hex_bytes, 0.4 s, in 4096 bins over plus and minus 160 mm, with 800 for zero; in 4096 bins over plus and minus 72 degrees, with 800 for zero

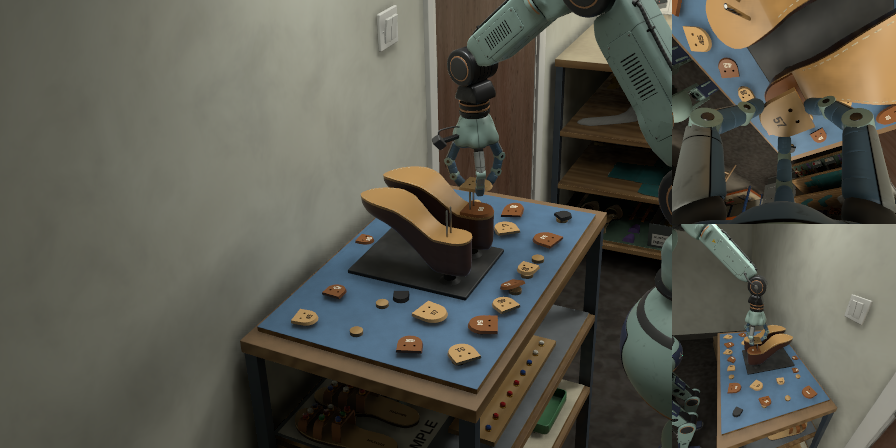R 229 809 1671, 3 100 -2, 0 2 100, 51, tips 0 -34 146, 29 16 146, -29 17 146. Base. Camera 1001, -3 47 88, 100 7 0

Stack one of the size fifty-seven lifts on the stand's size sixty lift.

800800837800800800BE0800800800800800800800800800800800800
